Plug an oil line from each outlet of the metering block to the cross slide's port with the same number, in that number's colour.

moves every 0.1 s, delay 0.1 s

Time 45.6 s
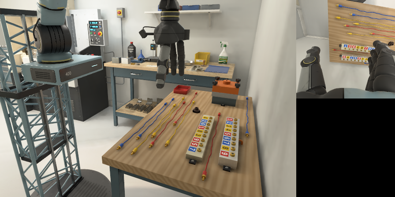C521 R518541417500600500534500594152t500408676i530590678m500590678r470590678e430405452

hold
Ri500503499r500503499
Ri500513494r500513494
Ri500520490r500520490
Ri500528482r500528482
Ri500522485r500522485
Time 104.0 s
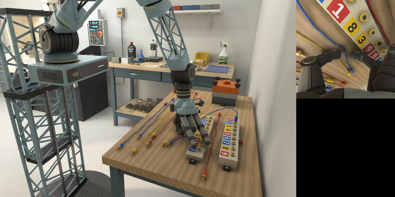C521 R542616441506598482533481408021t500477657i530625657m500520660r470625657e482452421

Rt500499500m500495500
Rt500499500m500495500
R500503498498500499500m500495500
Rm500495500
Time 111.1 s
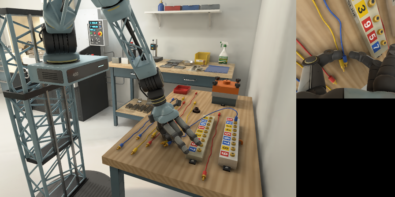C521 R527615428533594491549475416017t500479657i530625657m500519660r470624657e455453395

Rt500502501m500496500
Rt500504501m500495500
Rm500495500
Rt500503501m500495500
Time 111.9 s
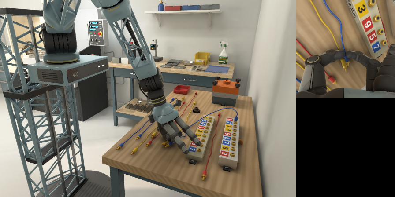C521 R527615428533594491549475416002t500485658i530625657m500510660r470624657e455454395

Rt500504500m500495500
R500502500t500504500m500494499
R499502501t500504500m500495499
Rt500501499m500496497
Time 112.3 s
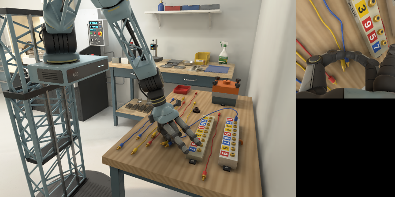C521 R527616428534594491549474416000t500488658i530625657m500507661r470624657e455454395

R499502501t500506496i500497503m500488493r500496504
R499503502t500510494i500493506m500481488r500493506
Rt500511493i500492506m500479486r500493506
Ri500492506r500492506
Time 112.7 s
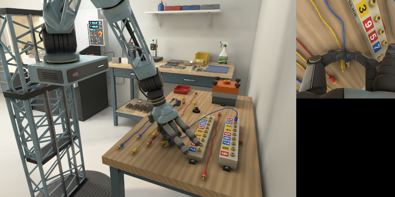C521 R527616429534594491549474416000t500489658i530619662m500508661r470619662e455454395

Ri500492506r500492506
Ri500492505r500492506
Ri500492505r500492505
Ri500492505r500492505
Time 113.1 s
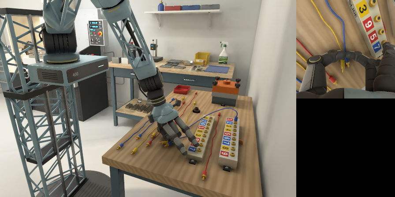C521 R527616429534594491549474416000t500489658i530609669m500508661r470610668e455454395

Ri500492505r500492505
Ri500492505r500492505
Ri500492504r500493504
hold
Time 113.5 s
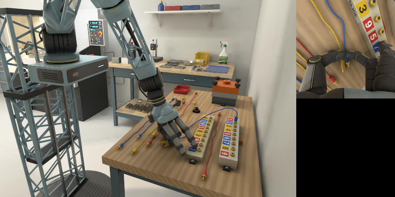C521 R527616429534594491548474416000t500489658i530600674m500508661r470601674e455454395

Ri500496502
Ri500497501r500498501
Ri500497501
hold
R499500501r500499500
R499496501
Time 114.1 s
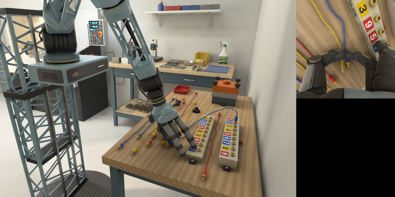C521 R526616429534594491549474416000t500489658i530595676m500508661r470598675e455454395

R500492501r500499500
R500488500t500508495m500484490r500497501
R500486500t500505497i500499501m500489494r500496501
R500484500r500498501
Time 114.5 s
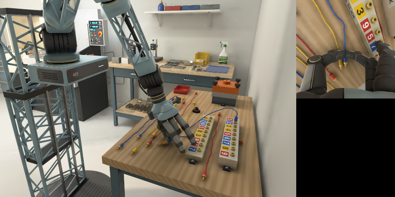C521 R526612429534594491548474416000t500489658i530594676m500507661r470595676e454450397

R500487500e495487507
R500493501
Ri500500499
Ri500501499
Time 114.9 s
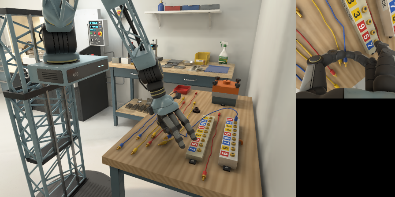C521 R526607429534594491549474416000t500489658i530594677m500507662r470594677e452445400

hold
hold
R498500494500500501500
R497499489
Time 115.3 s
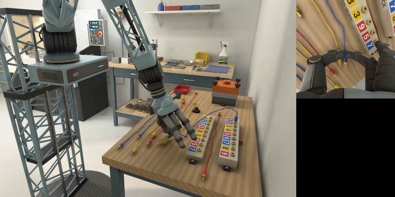C521 R526607428533594491549475416000t500489658i530594676m500507662r470594677e452444401

R495499485500501503500
R493501481500501505500
R494503477499501507500t500506496m500488493e513487521
R493506474499502508500m500489493e517490521
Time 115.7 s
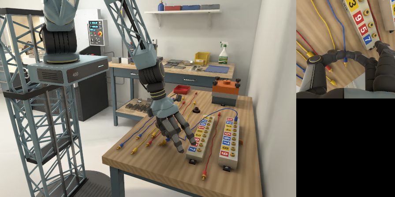C521 R524608421528595490549477416000t500489658i530594676m500507662r470594677e453441404

R493508474499502508500m500488493e516496516
R494510477499501508500
R495512482500501506500t500507495m500486491
R496512486500501504500t500506496m500489493
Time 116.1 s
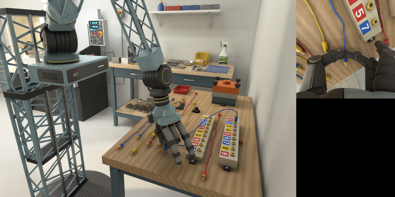C521 R521612411517598489550482415000t500489658i530594676m500507662r470594677e459439410

R496511491
R498509496
R499506499
hold
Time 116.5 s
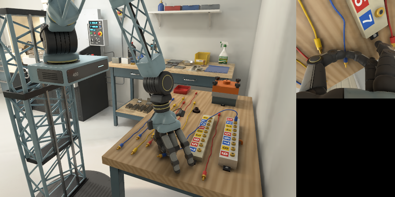C521 R520616408515598489549483415000t500489658i530594676m500507661r470594677e460443407

R500500500m500488493
Rt500508495m500486491
Rm500484490
Rt500510494m500482489
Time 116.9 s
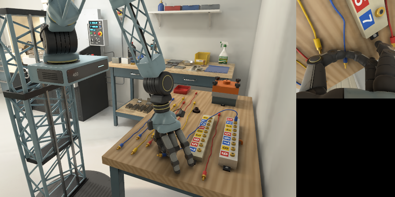C521 R520616408515598489549483415000t500489658i530594676m500507661r470594677e461444407

Rt500507494i500504498m500486490r500504498
Rt500498498i500516492m500499495r500516491
Rt500490500i500519489m500512498r500521488
Rt500487500i500522486m500516499r500521487
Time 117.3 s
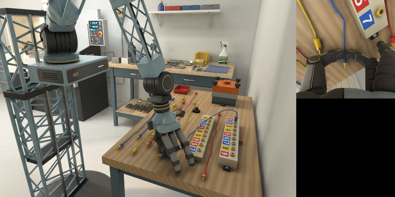C521 R520616408515598489549483415000t500486657i530607670m500508659r470607670e461444407

Rt500488501i500517487m500515501r500518487
Rt500493500m500508501
Rt500496500i500506495
Rt500497501
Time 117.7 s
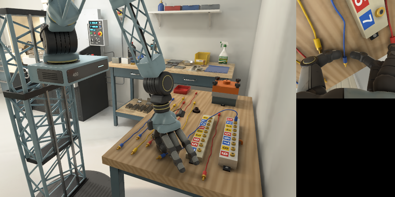C521 R520616408515598489549483415023t500476657i530623658m500522660r470624658e461444407

hold
hold
hold
hold
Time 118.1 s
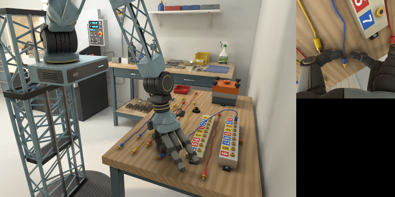C521 R520616408515598489549483415025t500475658i530625657m500523660r470624657e461444407

R500495500499500501500
R499490499498501503500
R499488499496501507500t500501500
R499489500494502511500
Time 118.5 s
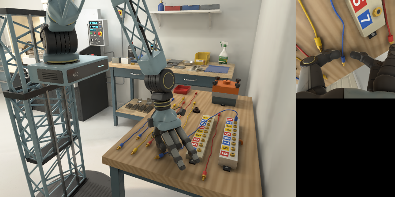C521 R519613407512598487549483415025t500474658i530625657m500523660r470624657e460442408

R499491500493503514500
R499491499492503515500
R498492499491503516500
R498492498491503517500
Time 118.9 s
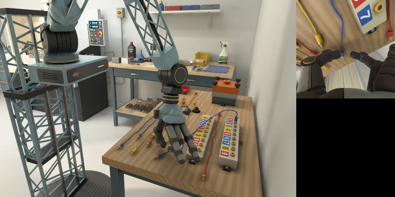C521 R518609407488596475549484414024t500475658i530625657m500523660r470624657e468443414

R497492498491503517500
R496492497491502516500
R496493497493502513500
R496495498494502510500
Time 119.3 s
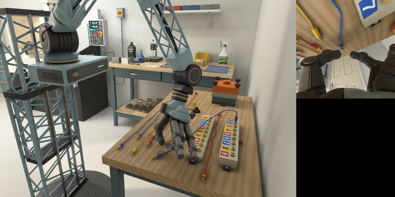C521 R516605405467588465549485414024t500475658i530625657m500523660r470624657e477447419

R497497498
R499499499499500502500
hold
hold
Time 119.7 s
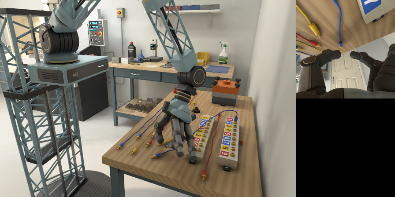C521 R515604405463585463549485414024t500475658i530625657m500523660r470624657e479449420

hold
hold
hold
hold
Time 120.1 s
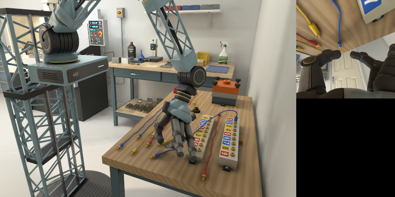C521 R515604405462585463549485414024t500475658i530625657m500523660r470624657e479449420

hold
hold
hold
hold
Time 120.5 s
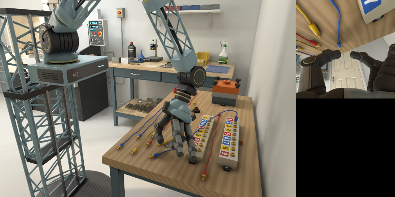C521 R515604405462585463549485414024t500475658i530625657m500523660r470624657e479449420

hold
hold
hold
hold
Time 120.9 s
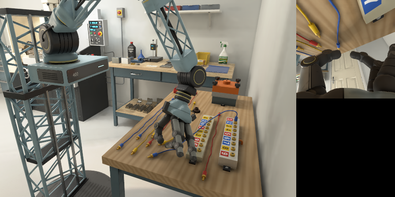C521 R515604405462585463549485414024t500475658i530625657m500523660r470624657e479449420

hold
hold
hold
hold
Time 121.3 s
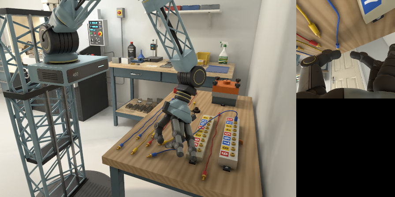C521 R515604405462585463549485414024t500475658i530625657m500523660r470624657e479449420

hold
hold
hold
hold
